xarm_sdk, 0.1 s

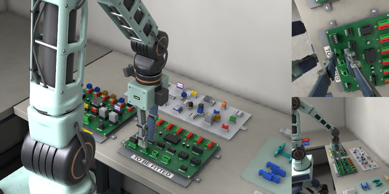R 338 27 54, 0 0 -100, 100 5 0, 23. Base. Camera -336 -493 749, 66 51 -55, 63 -78 3
arm.set_servo_cartesian([338.3, 26.6, 53.6, -180.0, 0.3, 93.0])
arm.set_gripper_position(141)
base.move(0.0, 0.0, 0.0)

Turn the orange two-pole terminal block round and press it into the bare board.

arm.set_servo_cartesian([364.8, 21.6, 66.6, -179.9, 0.3, 93.0])
base.move(0.1, -0.2, 0.0)
